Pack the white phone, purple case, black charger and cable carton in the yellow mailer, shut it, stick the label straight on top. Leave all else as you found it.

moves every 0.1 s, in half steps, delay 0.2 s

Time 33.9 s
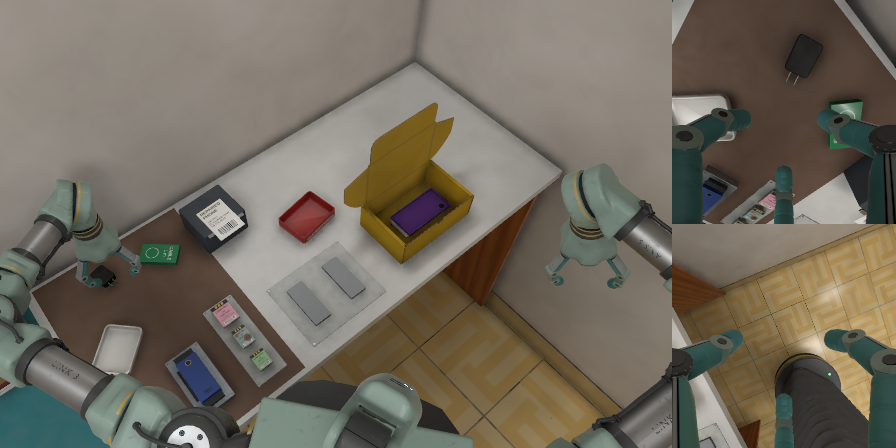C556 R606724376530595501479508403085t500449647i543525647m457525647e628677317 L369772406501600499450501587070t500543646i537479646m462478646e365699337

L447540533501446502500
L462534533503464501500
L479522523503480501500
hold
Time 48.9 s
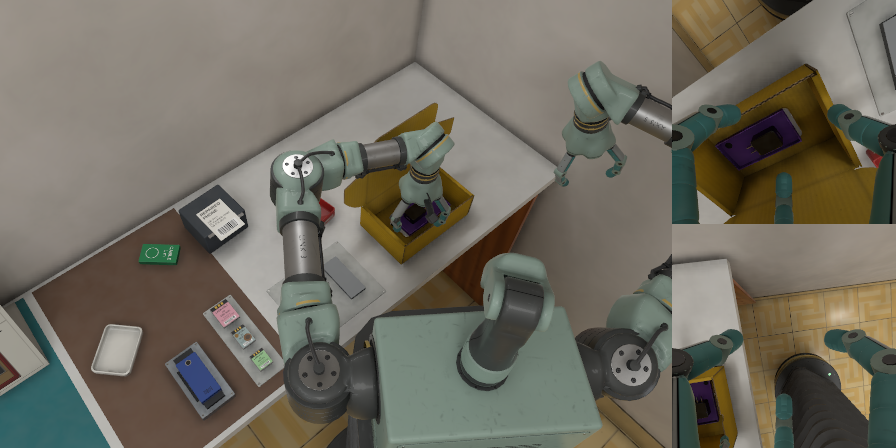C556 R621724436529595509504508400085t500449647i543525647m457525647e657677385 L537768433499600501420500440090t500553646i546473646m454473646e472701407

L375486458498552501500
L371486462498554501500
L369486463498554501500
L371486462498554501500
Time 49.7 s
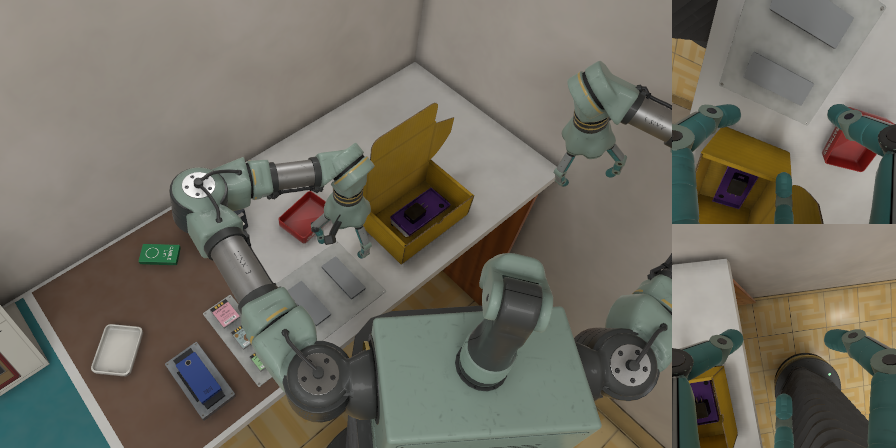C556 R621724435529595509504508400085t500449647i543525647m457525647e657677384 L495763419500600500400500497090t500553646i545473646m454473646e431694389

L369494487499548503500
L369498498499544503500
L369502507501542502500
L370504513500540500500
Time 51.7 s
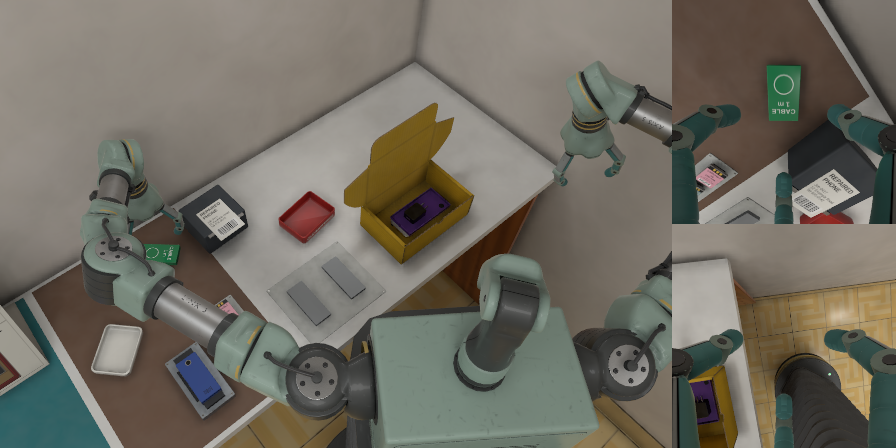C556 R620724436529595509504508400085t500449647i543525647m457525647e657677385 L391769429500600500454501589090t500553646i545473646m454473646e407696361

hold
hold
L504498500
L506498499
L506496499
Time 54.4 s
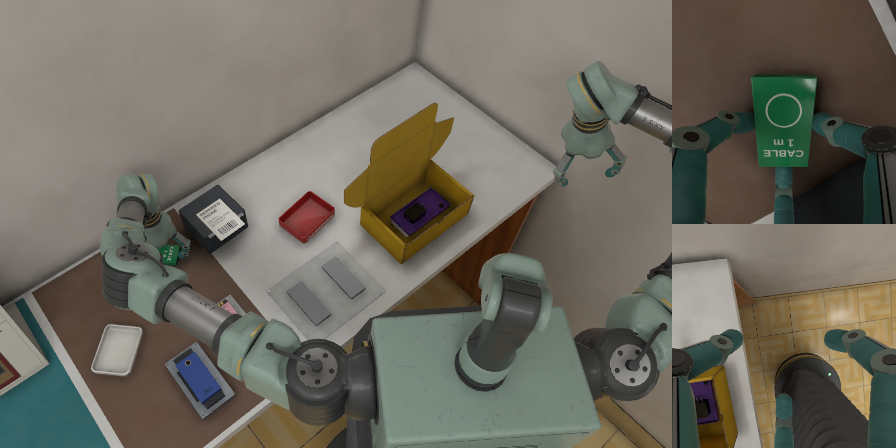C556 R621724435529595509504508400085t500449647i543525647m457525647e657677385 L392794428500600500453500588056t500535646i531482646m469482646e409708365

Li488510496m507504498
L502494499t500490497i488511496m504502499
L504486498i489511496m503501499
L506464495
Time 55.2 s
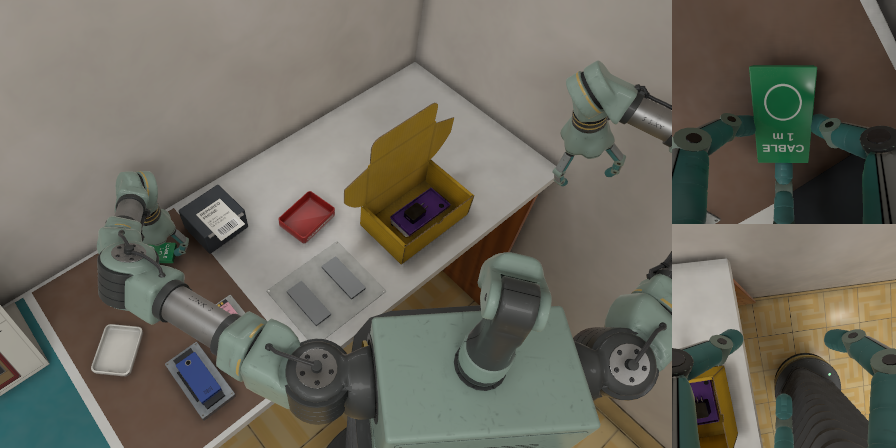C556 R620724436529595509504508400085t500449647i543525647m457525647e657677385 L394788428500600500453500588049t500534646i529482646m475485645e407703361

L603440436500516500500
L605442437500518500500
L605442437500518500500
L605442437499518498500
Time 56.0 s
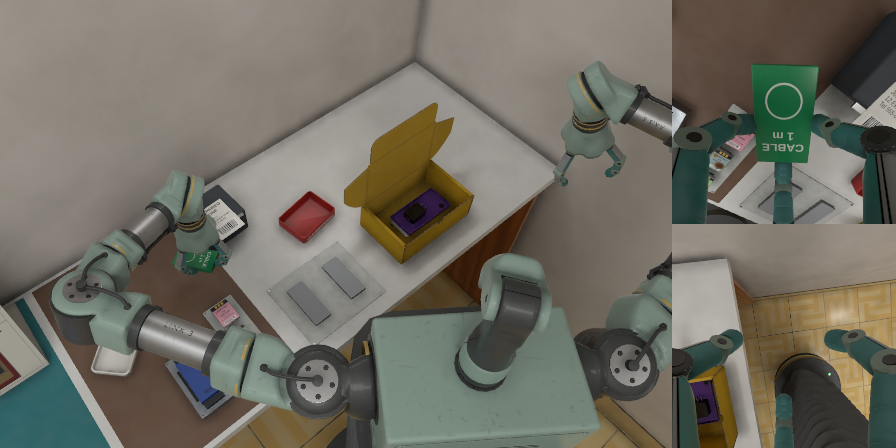C556 R621724436529595509504508400085t500449647i543525647m457525647e657677385 L427768408500600501472499596049t500534646i530483646m476485645e399695343

L615468483499542498500i491513496m501501500e527468558
L621478500500556500500
L623486514500564500500
L627490528500570500500
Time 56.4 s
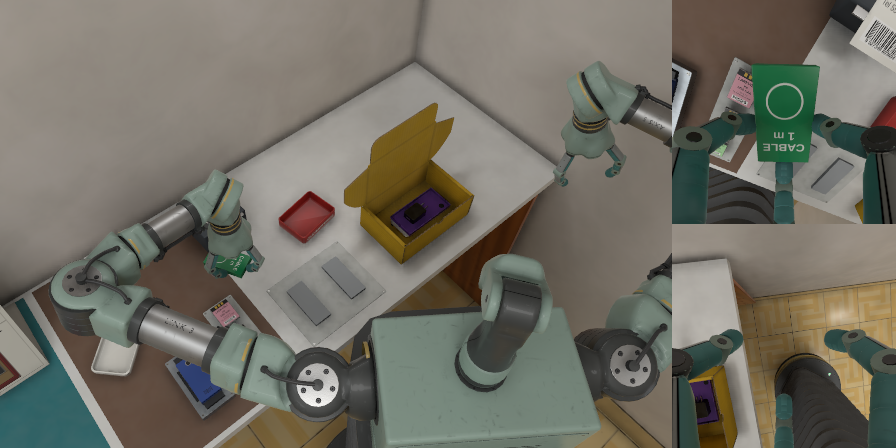C556 R621724435529595509504508400085t500449647i543525647m457525647e657677385 L447761403500600500492500600050t500535646i530483646m475486645e403690351

L628494534499572498500
L628496536499572498500
L628498536499572498500
L628498536500572500500
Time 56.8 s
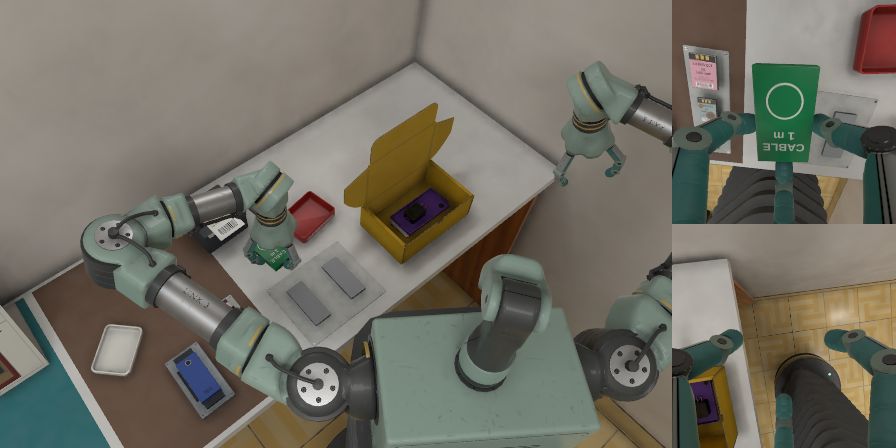C556 R621724436529595509504508400085t500449647i543525647m457525647e657677385 L469760408499600500533500594050t500535646i530483646m475486645e415686370

L627498537500572500500m500501500e606486597
L627498539501572497500e612482587
L627496539501572497500e613490578
L627498537501570497500e616496570
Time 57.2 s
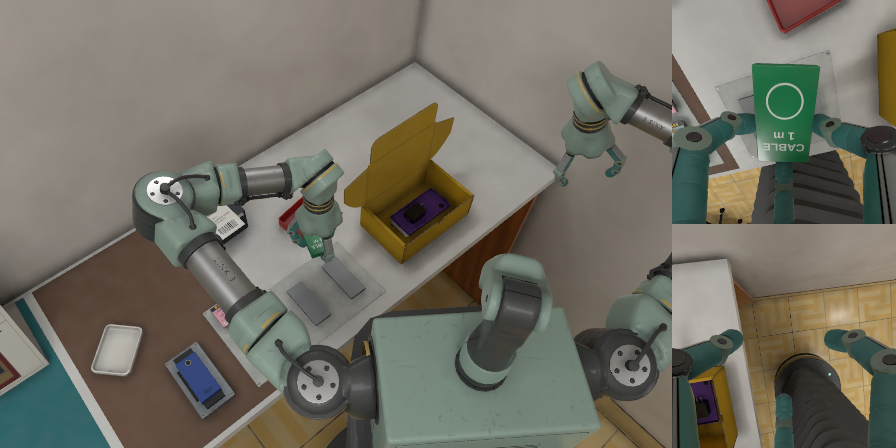C556 R621724436529595509504508400085t500449647i543525647m457525647e657677385 L491760415499600500570501571050t500535646i530483646m475486645e432683387

L627498537500570500500
L623498539502572499500
L618500541502572499500
L607504548501570497500t501490497m500499500
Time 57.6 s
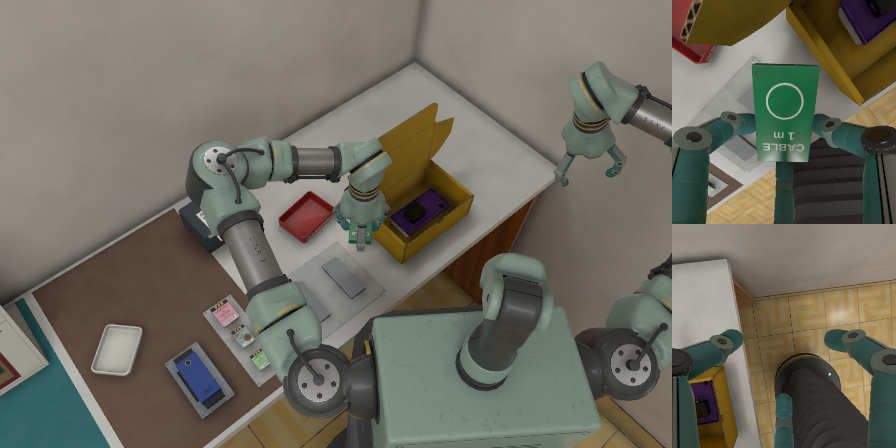C556 R621724436529595509504508400085t500449647i543525647m457525647e657677385 L513761422499600499593501536050t500535646i530483646m475486645e453681399

L595512558499566498500
L578522574500558500500
L563532590502550499500i490511496m507504497
L548540606502544499500
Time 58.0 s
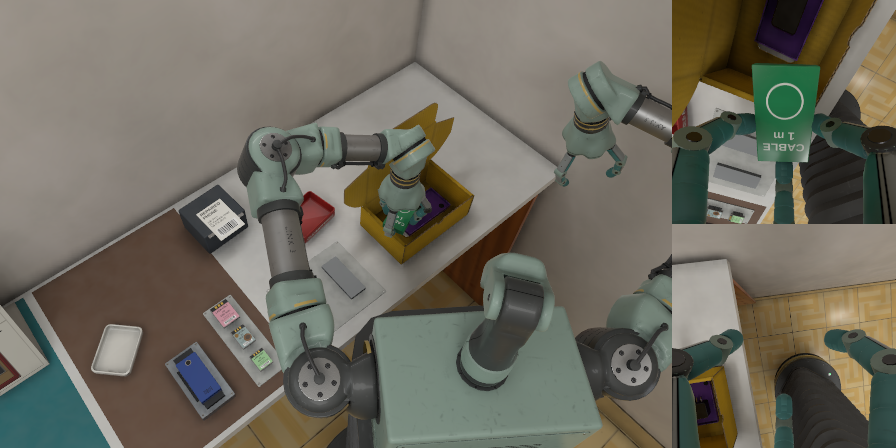C556 R621724435529595509504508400085t500449647i543525647m457525647e657677385 L532762431500600499600500494050t500535646i530483646m474485645e473684405

L535542605502540499500i490513495m502501499
L519530575502528499500
L506514537
hold
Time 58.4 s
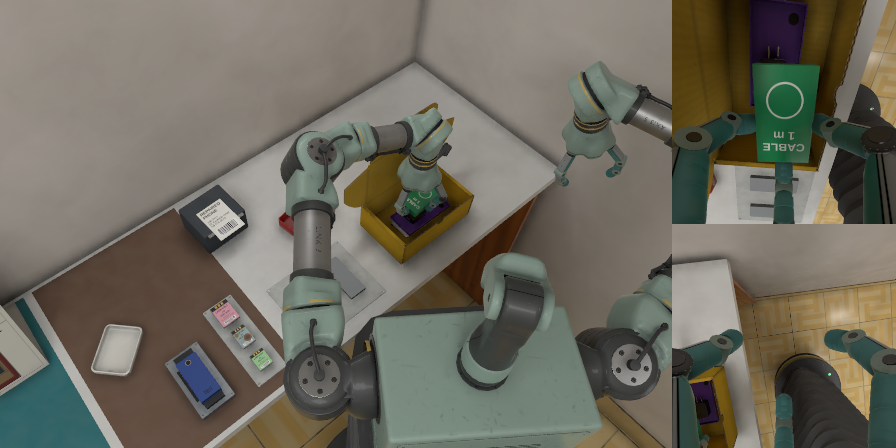C556 R621724436529595509504508400085t500449647i543525647m457525647e657677385 L541769449499600499595500468049t500535646i530483646m476486644e489692407

L495498498502502499500
hold
L498498496502500499500
hold
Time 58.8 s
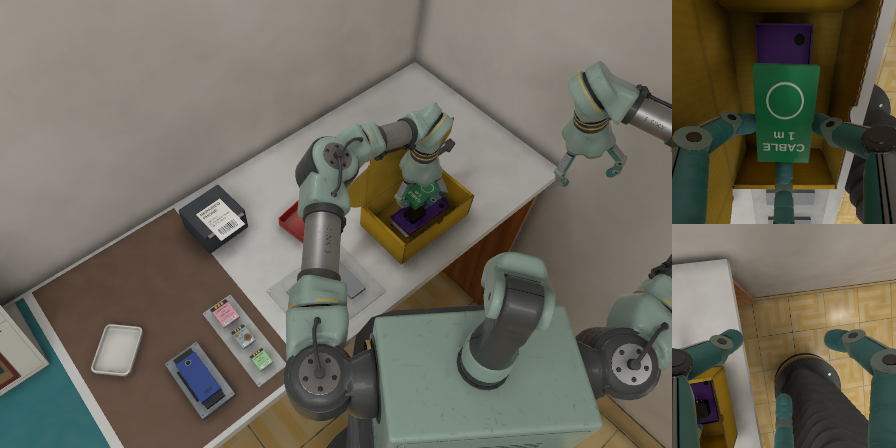C556 R621724435529595509504508400085t500449647i543525647m457525647e657677385 L542770452500600500593500464049t500535646i530483646m476486644e489693407

hold
hold
L497496497
hold
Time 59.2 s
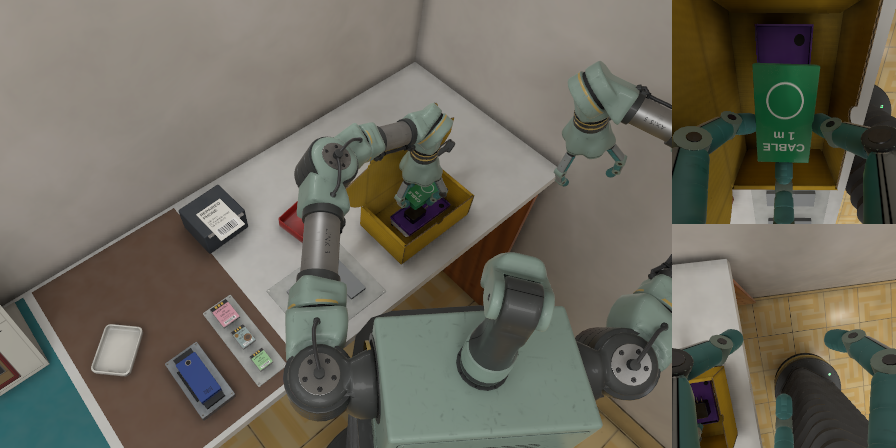C556 R621724436529595509504508400085t500449647i543525647m457525647e657677385 L542771452500600500594500465049t500535646i530483646m476486644e489693407

L495496498
L492496497
hold
hold
hold
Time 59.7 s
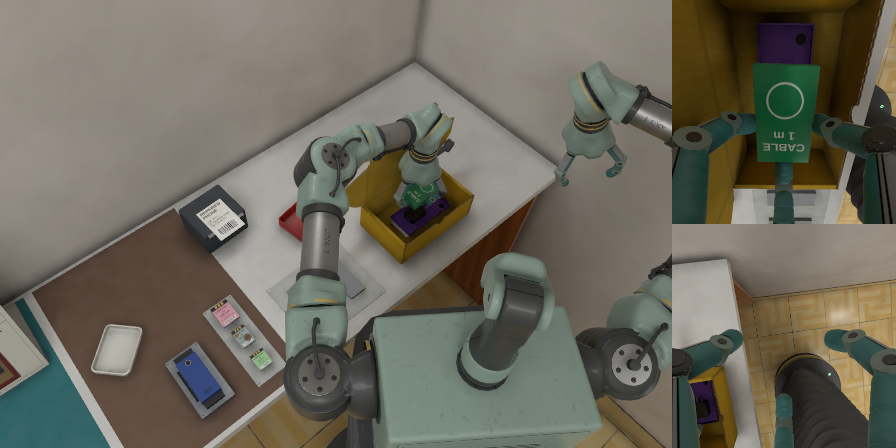C556 R621724436529595509504508400085t500449647i543525647m457525647e657677385 L541770452500600500594500465049t500535646i530483646m476486644e489693407

L498502495i490512496m501502500
L494522492
L491546489
L489564490
L492568493
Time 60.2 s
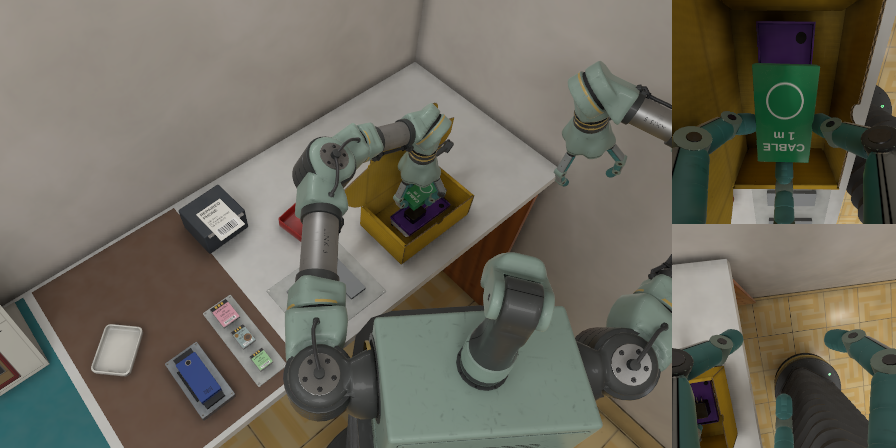C556 R621724436529595509504508400085t500449647i543525647m457525647e657677385 L541773451500600500594500465050t500535646i530483646m475486645e488695408

L496556495
L498538496
hold
L498506496
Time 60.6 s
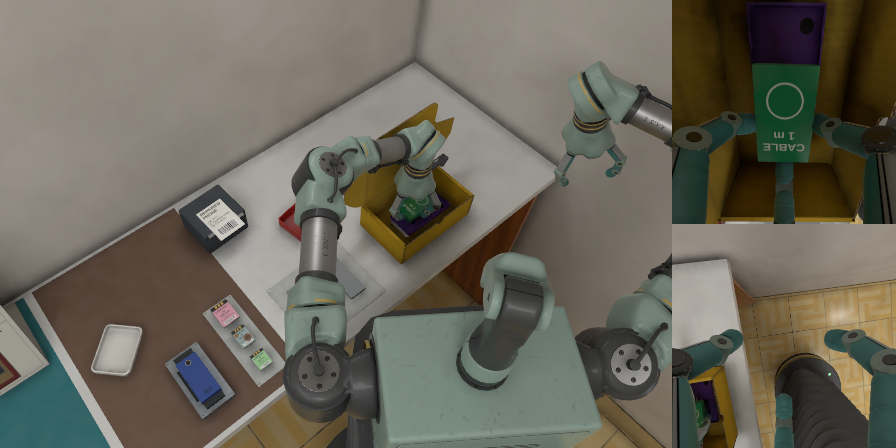C556 R621724436529595509504508400085t500449647i543525647m457525647e657677385 L540784451500600500594500465050t500535646i530483646m475486645e488702408

hold
L498498496
hold
hold
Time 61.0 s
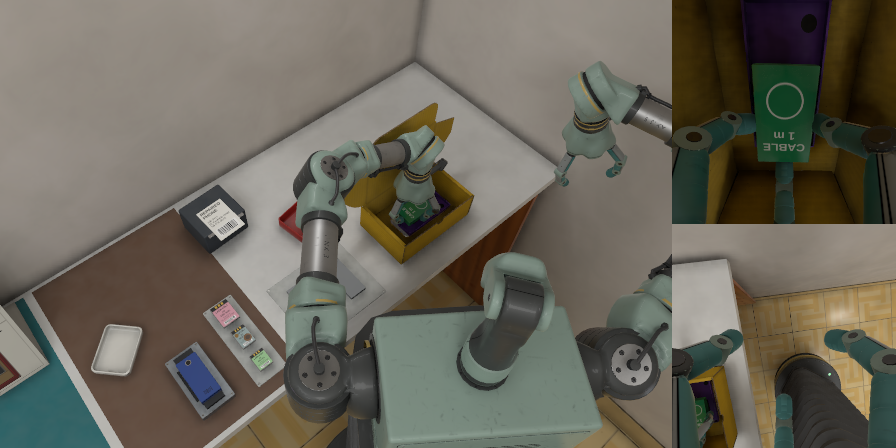C556 R621724436529595509504508400085t500449647i543525647m457525647e657677385 L540786451500600500594500465050t500535646i530483646m475486645e488702408

hold
hold
L500496496
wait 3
L498500496t500492498i491509496m501501499
L497502497t500497499i497503499m501500500
Lt500501500i501500500m499500500
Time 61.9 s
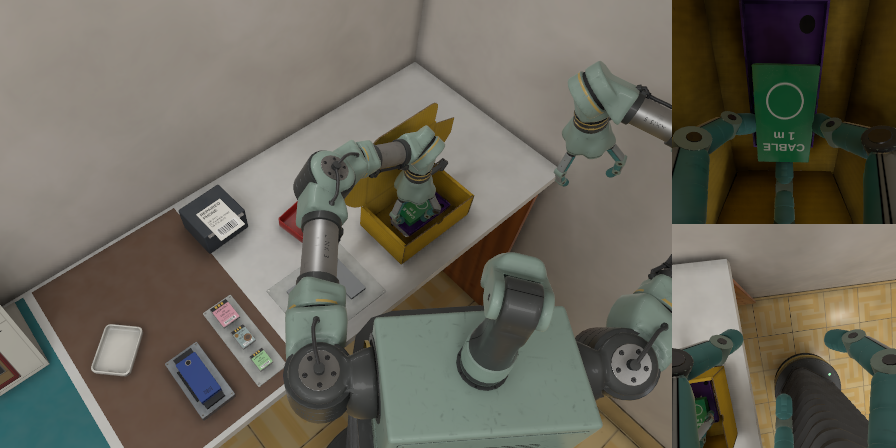C556 R621724436529595509504508400085t500449647i543525647m457525647e657677385 L540786450500600500594500465050t500535646i530483646m475486645e488702408

Lt500502500i502499500m498499500
L498494496t500503500i503499500m497498500
L498486496t500504500i504499500m496497500
L498456496t500508500i507497500m490494501
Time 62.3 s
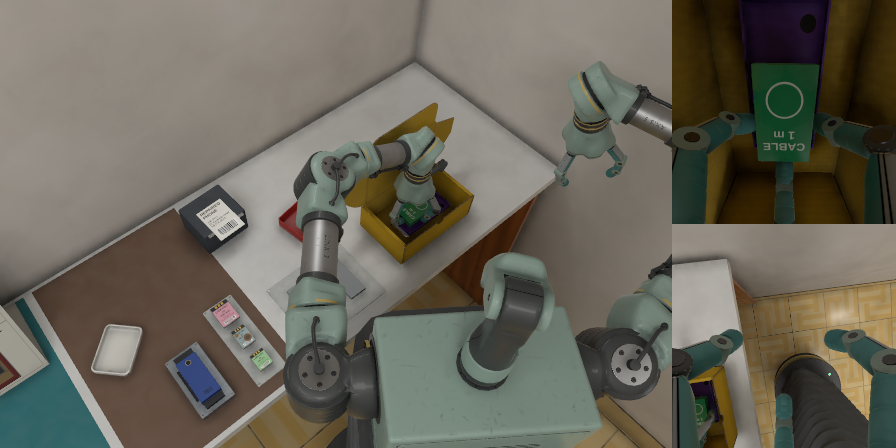C556 R621724436529595509504508400085t500449647i543525647m457525647e657677385 L540786451500600500594500465054t500538646i532481646m474486645e488703408

L498426496t500505500i505497500m490494501
L499408489m492495501
L500410476
L502436446t500500501
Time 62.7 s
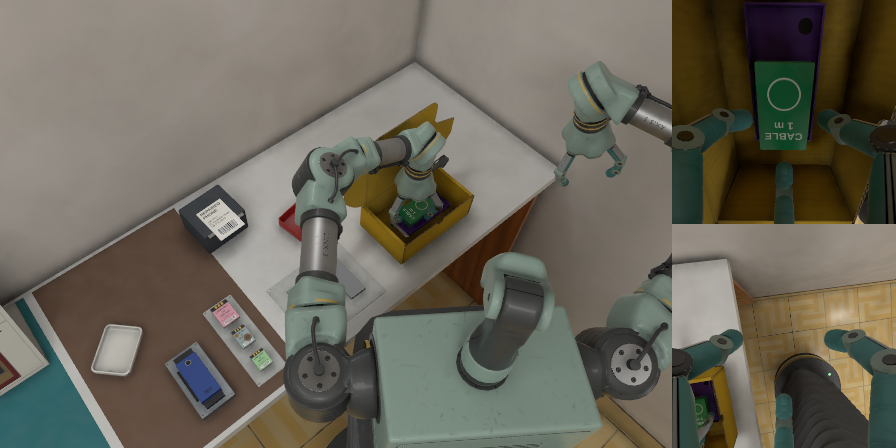C556 R621724436529595509504508400085t500449647i543525647m457525647e657677385 L540778451500600500594500465070t500544646i538479646m465480646e487696408

L503464415
L508486391
L508494382
L509496379
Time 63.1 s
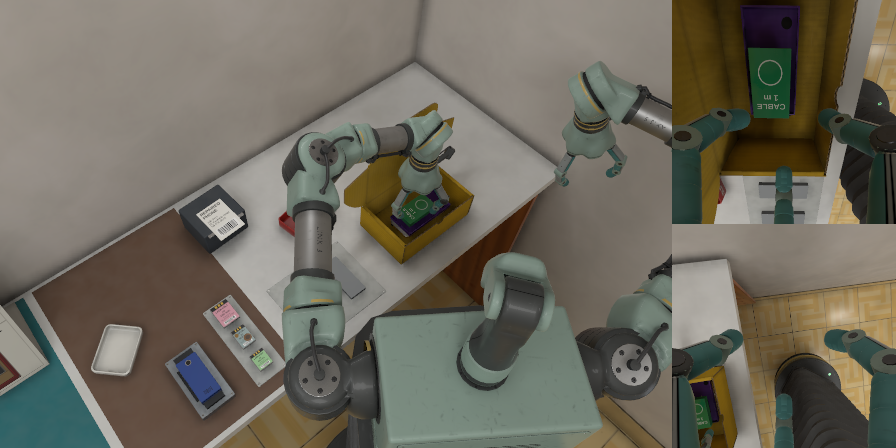C556 R621724436529595509504508400085t500449647i543525647m457525647e657677385 L541768441500600501594500465072t500544647i538478646m462478646e481688407

L508498387
L505498419
hold
hold
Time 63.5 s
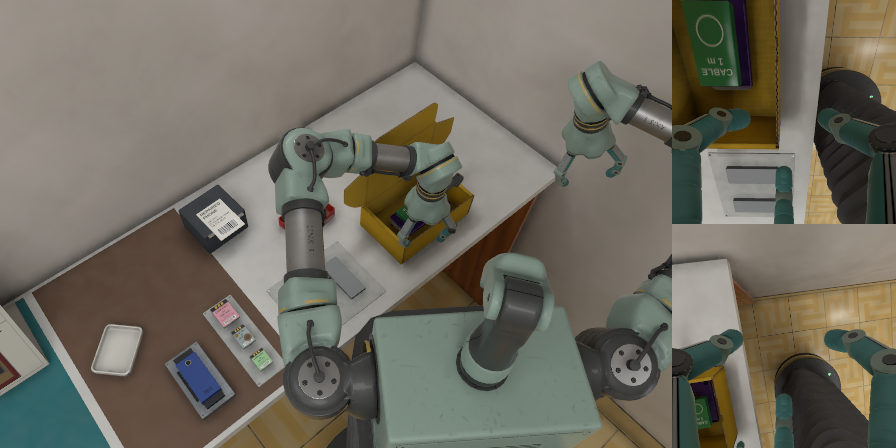C556 R621724435529595509504508400085t500449647i543525647m457525647e657677385 L543768421500600501594501465072t500544647i538478646m462478646e478685406

hold
hold
hold
hold
